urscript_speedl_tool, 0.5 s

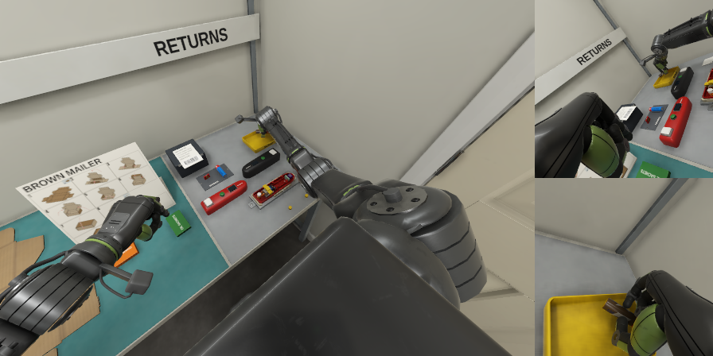R -19 561 719, -1 98 19, 1 -19 98, 6, tips 18 32 106, 18 61 108, 6 44 65, -10 42 58, -22 41 53. L -250 414 214, 6 88 48, -8 48 -87, 0, tips 21 -44 80, 17 -47 124, 6 -44 74, -10 -40 66, -22 -38 60. Base. Head -39 52. Camera 594, 0 78 62, 100 0 0

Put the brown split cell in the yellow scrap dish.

speedl(in_tool([-0.012, -0.015, 0.037, 0.00, 0.00, 0.00]), a=5) # right
rq_move(255) # right
set_thumb([-0.002, -0.002, 0.002]) # right
set_index([0.001, -0.002, 0.000]) # right
set_middle([0.000, 0.000, 0.000]) # right
set_ring([0.000, 0.000, 0.000]) # right
set_little([0.000, 0.000, 0.000]) # right
speedl(in_tool([0.000, 0.000, 0.000, 0.00, 0.00, 0.00]), a=5) # left
rq_move(255) # left
set_thumb([0.000, 0.000, 0.000]) # left
set_index([0.000, 0.000, 0.000]) # left
set_middle([0.000, 0.000, 0.000]) # left
set_ring([0.000, 0.000, 0.000]) # left
set_little([0.000, 0.000, 0.000]) # left
set_base([0.000, 0.000, 0.000])
set_head([0.00, 0.00])
